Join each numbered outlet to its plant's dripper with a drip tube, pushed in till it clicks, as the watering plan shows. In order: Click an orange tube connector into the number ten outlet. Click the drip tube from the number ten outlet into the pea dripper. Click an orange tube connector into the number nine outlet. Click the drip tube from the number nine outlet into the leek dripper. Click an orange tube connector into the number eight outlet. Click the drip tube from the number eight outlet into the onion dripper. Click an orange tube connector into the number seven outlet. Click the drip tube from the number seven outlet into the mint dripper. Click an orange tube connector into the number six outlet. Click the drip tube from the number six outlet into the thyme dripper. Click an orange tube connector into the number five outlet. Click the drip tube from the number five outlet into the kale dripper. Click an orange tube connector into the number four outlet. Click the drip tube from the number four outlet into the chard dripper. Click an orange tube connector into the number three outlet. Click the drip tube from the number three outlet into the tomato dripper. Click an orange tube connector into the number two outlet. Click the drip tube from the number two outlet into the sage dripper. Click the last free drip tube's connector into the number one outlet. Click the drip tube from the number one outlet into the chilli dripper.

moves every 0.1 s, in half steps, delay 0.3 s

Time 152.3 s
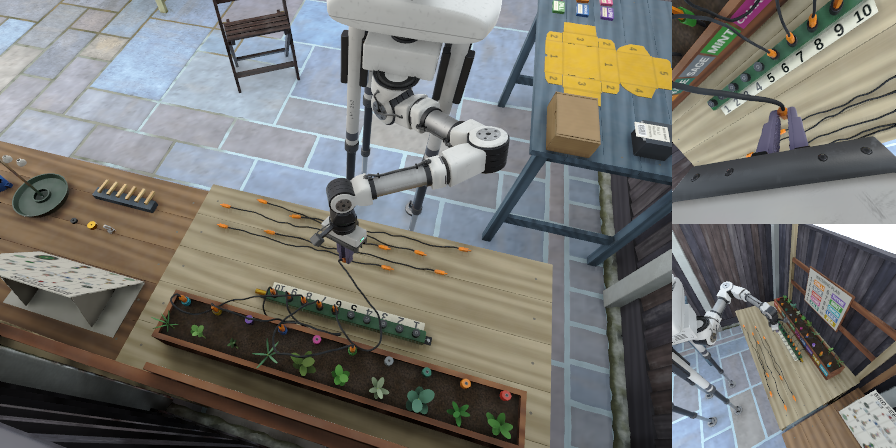C560 R496739362503596473419518556012e581674401

R390494506481488521500e423498472
R394494501481488521500
R398494490481488519500
R411500466485490516500
R425504446486492515500e441516487
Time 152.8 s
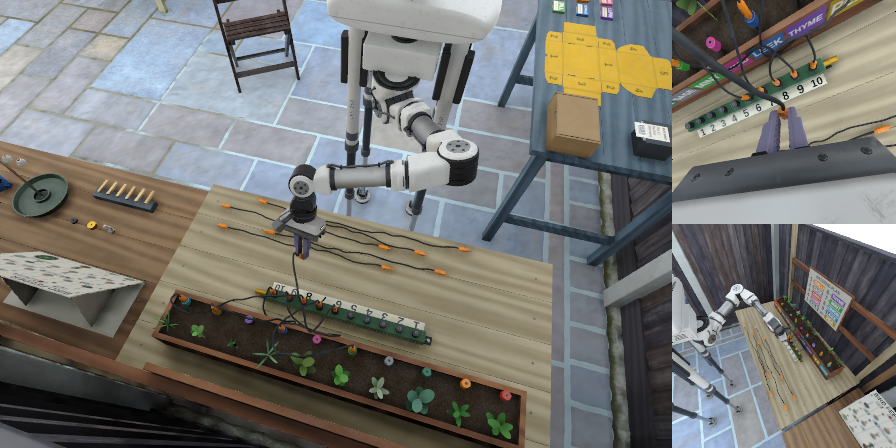C560 R466737364490589456411511543012e561674392

R448508429490494510500e458516491
R463510423493496508500e470518492
R472512419493496508500
R476510416492496506500
R478512417494496505500
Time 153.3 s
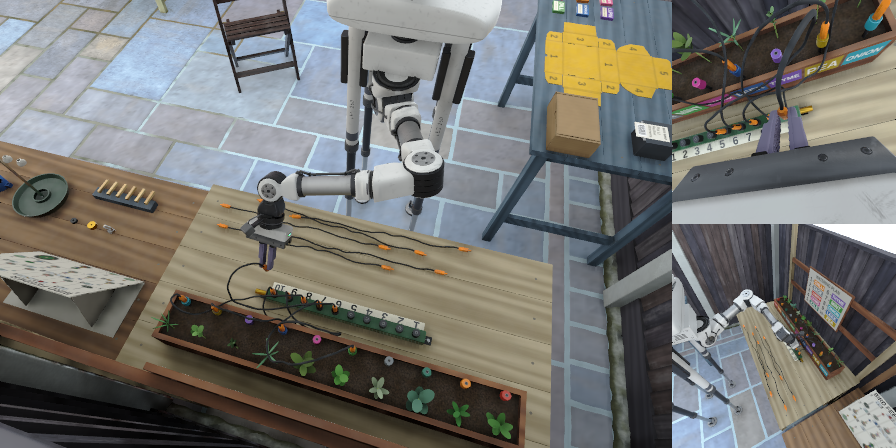C560 R444737353483581443406504534012e543678387

R479512421495498504500e474524495
R484510435495498504500e476512498
R489506451
R495502474498500501500
R500500490
